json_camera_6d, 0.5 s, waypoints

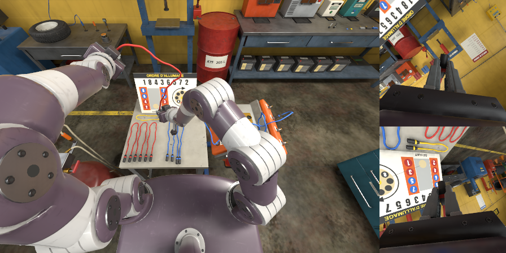R -164 -78 783, -60 -18 78, -77 41 -49, 15. L -271 -255 507, -17 -61 77, -66 -51 -55, 14. Base. Head 0 57. Camera 1743, 0 -54 -84
{"right": {"position": [-0.164, -0.078, 0.783], "rotation": [0.234, 0.892, 0.387, -0.768, 0.414, -0.489], "gripper": 0.015}, "left": {"position": [-0.271, -0.255, 0.507], "rotation": [-0.730, 0.606, 0.316, -0.661, -0.509, -0.552], "gripper": 0.014}, "base": [0.000, 0.000, 0.000], "head": [0.001, 0.999]}

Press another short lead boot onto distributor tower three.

{"right": {"position": [-0.115, -0.085, 0.764], "rotation": [0.264, 0.913, 0.311, -0.829, 0.380, -0.411], "gripper": 0.001}, "left": {"position": [-0.252, -0.237, 0.529], "rotation": [-0.638, 0.685, 0.352, -0.759, -0.481, -0.439], "gripper": 0.000}, "base": [0.000, 0.001, 0.000], "head": [0.001, 0.999]}
